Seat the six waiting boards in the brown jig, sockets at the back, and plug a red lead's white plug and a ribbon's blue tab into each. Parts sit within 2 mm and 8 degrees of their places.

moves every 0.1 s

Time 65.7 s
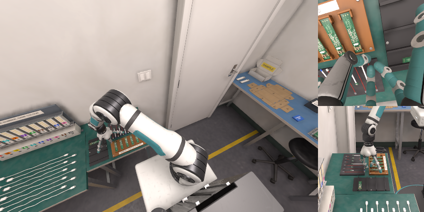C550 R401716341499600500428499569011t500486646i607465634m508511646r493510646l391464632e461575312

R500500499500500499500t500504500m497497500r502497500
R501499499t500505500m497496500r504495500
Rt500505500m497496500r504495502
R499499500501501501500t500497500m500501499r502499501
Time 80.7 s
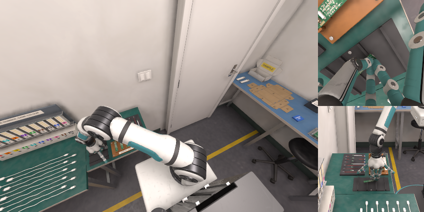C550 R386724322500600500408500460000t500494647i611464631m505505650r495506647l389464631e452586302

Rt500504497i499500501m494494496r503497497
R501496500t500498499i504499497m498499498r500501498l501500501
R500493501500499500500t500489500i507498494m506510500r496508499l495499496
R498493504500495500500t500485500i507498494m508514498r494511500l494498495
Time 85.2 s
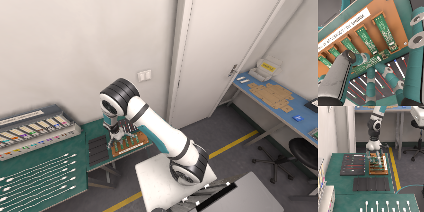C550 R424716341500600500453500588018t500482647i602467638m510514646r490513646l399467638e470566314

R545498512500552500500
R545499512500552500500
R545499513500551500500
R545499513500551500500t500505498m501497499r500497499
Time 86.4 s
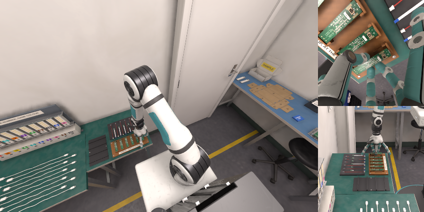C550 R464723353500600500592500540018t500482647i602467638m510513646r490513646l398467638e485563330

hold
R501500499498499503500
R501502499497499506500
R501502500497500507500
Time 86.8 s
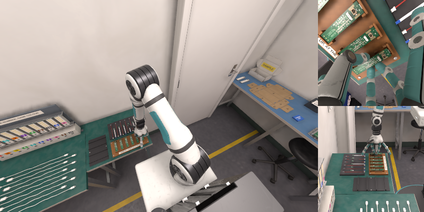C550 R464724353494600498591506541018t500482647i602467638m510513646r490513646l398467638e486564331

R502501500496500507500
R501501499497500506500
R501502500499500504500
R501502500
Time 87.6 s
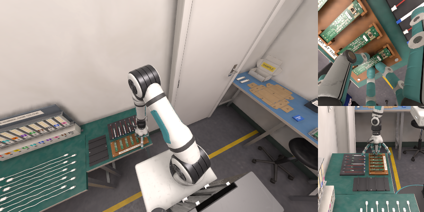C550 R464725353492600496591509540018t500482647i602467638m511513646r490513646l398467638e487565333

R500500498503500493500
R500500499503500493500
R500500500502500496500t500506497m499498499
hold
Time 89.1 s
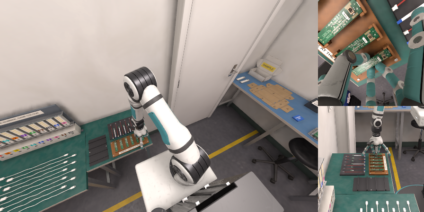C550 R464726353500600499591500541018t500483647i602467638m510514646r490513646l398467638e484566331

R502498499499500503500
R502498499498500506500
R502498500497500507500
R501498500496500507500
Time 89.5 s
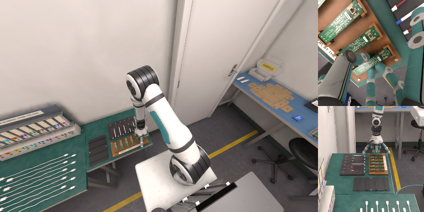C550 R464725353493600497591508540018t500483647i602467638m510514646r490513647l398467638e487565333

R501498501497500506500
R501500501m500498500r501498500
R501501500
R502501500
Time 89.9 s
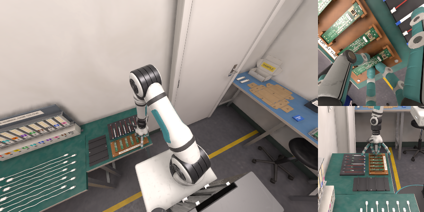C550 R464725353488599494591514540018t500483647i602467638m510514647r490514647l398467638e488565334

R503501499501500499500
R502501499502500496500
R500501499503500493500t500502499m498498498r501498498
R499501499503500493500m498499499r501499499
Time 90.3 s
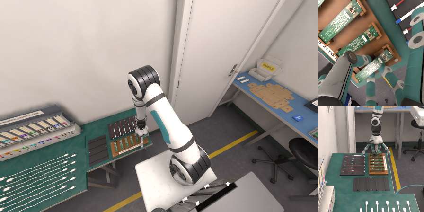C550 R464726353494600497591507540012t500488644i602467638m509511646r492511646l398467638e486565333

R500500499504500494500
R501500500503500496500
R501500500
R501500500
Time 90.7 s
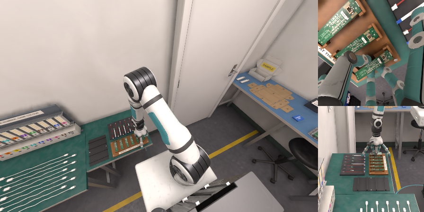C550 R464726353500600500591500541010t500487645i602467638m508511645r492510645l398467638e484566331

hold
hold
Ri501500500m500501500r500501500l499500500
Rt500496501i505499496m502503501r498504501l495498497
Rt500492502i509497493m504506502r496507502l492497494
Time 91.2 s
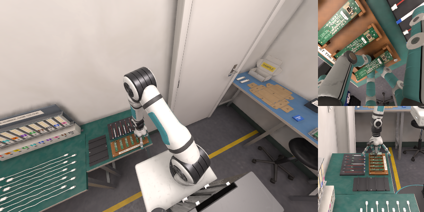C550 R464726353500600500591500541011t500486645i605466636m508511645r492510645l396466637e484566331

R501500499t500492502i505498496m505507502r495507502l491497492
Rt500492502i505498495m505507502r495507502
Ri504499496m504506501r496506501
Rt500494501i504499496m504505501r496505501
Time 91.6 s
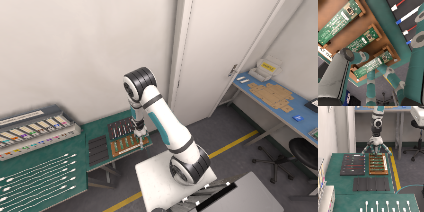C550 R464726353500600500591500541024t500480646i609464633m512516646r489516646l388464630e484566331

Rr497504501
Rt500496502
Rt500501500i500500501m500500501r499500500l501500501
Rt500503500i496501503m499498500r501499500l503501503
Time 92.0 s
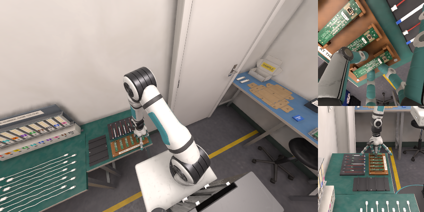C550 R464726353500600500591500541030t500478646i613463629m513519646r486519646l388463629e484566331

Rt500503499i494502505l504501504
Ri496501504l505502504
R501500499i503499498l503501503
R501499499t500498500i506498494m500501500l499500499
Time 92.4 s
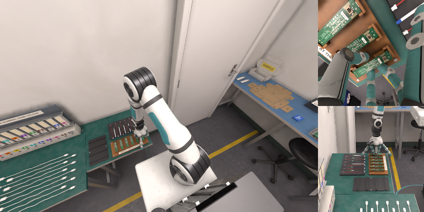C550 R464726353500600500591500540025t500480645i607465634m512517646r488517646l392465633e483566331

R500497499t500497501i506498495m501502501r499501501l496499496
R500496499t500497501i505499496r499502501l495499496
Rt500498501
Ri501500499r499501500
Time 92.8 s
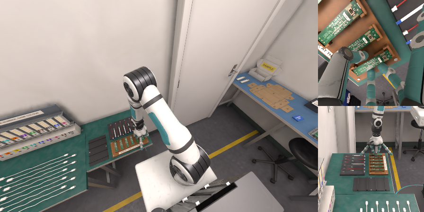C550 R464725353500600500591500541029t500477646i613464629m513518646r487519646l387464629e484565331

Rt500501500m499499500r501499500
Rt500502500
Rt500503499i500499500m498497499r502497499l502500501
Rt500500501i502499498m499499500r500499500l501500500
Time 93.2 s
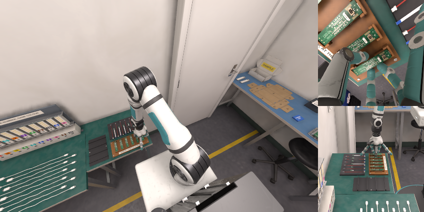C550 R464725353500600500591500540026t500479646i611464631m512517646r488517646l389464631e484565331

Rt500499500
Rt500502499i500500499m499498499r501498499l499499499
Rt500501500i501500499m500499500r500499500l496499496
Rt500501500i500500499m500499500l496499496
Rt500502499i497501503m499499499r501499499l499500499
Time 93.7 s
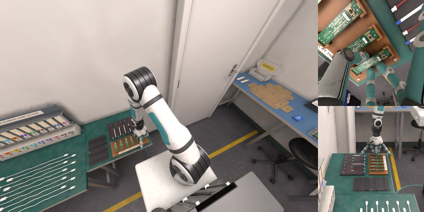C550 R464725353500600500591500540024t500480646i612464630m512516646r488516646l390464632e484565331

Ri495502504m498498499l501500500
Rl501500501
Ri494502505m499499500r501499500
hold
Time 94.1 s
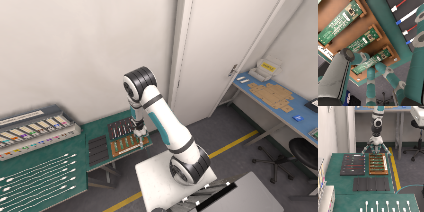C550 R464725353500600500591500540021t500481645i607466634m510514645r489515645l393465635e484565331

Rt500500501i499500501m501501500r500500501l498499498
Rt500498501i505498496m502502501r499502501l496499497
Rt500497501i508497493m503503501r498503501
Rt500497501m502503501
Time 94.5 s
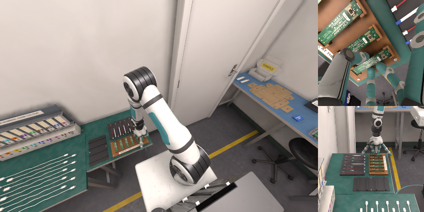C550 R464725353500600500591500540024t500480646i609464633m512516646r488516646l391465632e484565331

Rl497499497
hold
R501498500l498499498
R501492500
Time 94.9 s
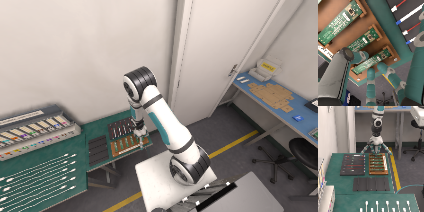C550 R464725353500600500591500540028t500478647i612463629m513518647r487518646l388464630e484565331

R502485500
R501477501
R499472504
R493478520
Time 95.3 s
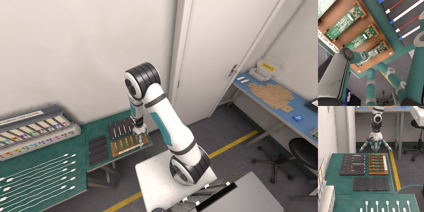C550 R463716354500600500591500540028t500478647i613463629m513518647r487518646l387463629e488558327

R486487538
R482493547
R482496549
R482497549
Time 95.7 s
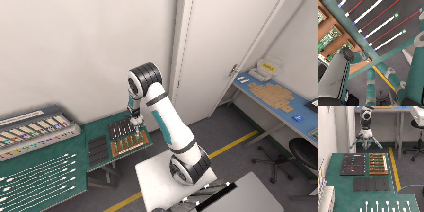C550 R456712373500600500591500541028t500478647i613463629m513518647r487518647l387463629e489562332

R483497545
R490498527
R498499508
hold
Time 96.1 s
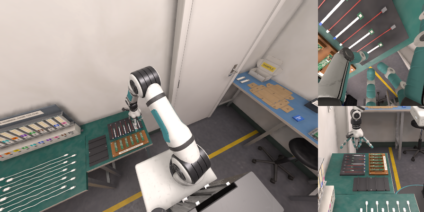C550 R451712386500600500591500541028t500478647i613463629m513518647r487518646l387463629e488568336

hold
hold
Rt500490503m506508503r494508503
Rt500468507m519526507r481526507
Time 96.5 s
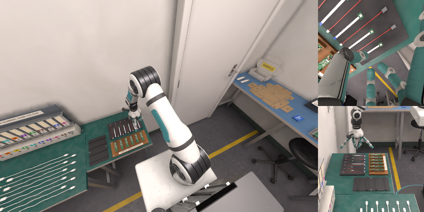C550 R451712386500600500591500541029t500478647i613463629m513518647r487518647l387463629e488568336

Rt500451504m531543504r469543504
Rt500446497m533545497r467545497
Rt500463493m523531493r477532493
Rr488516494
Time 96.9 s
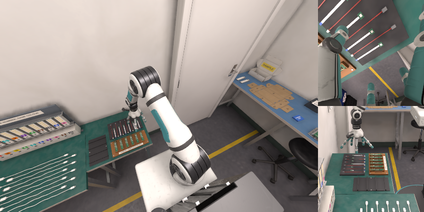C550 R451712386500600500591500541140t500421651i613463629m546563651r455563651l387463629e488568336

hold
hold
Rt500499500
hold
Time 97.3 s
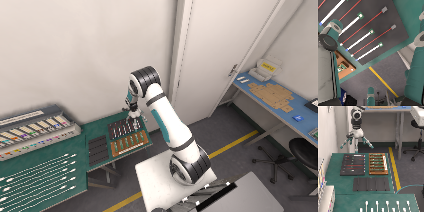C550 R451712386500600500591500540158t500410647i613463629m553572647r447572647l387463629e488568336

R501501501t500504500m499499500r501499500
R498511510t500508500m497496500r503496500
R496523518t500511500m495494500r505494500
R497528514t500510500m494492500r506492500
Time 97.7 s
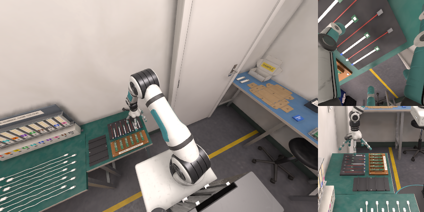C550 R449717390500600500591500540151t500418647i613463629m550568647r450568647l387463629e486574340

R499525504t500508500m494492500r506492500
R501513499t500506500m494492500r506492500
R501503499t500505499m494492499r506492499
Rt500505500m494492500r506492500
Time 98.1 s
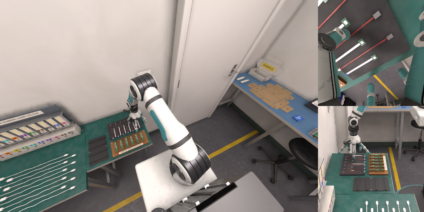C550 R449725391500600500591500540127t500428647i613463629m542558647r458558647l387463629e485579342

Rt500506500m494492500r506491500
Rt500507500m494491500r506491500
Rt500507500m493491500r507491500
Rt500507500m493491500r507491500
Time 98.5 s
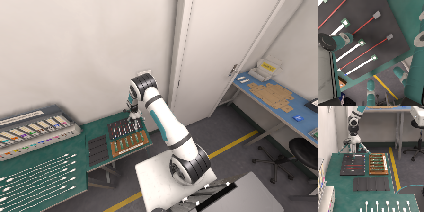C550 R449725391500600500591500540108t500435647i613463629m536549647r465549647l387463629e485580342

Rt500508500m493491500r507491500
Rt500508500m493491500r507490499
Rt500508500m493490496r507490495
Rt500509500m493490491r507490491
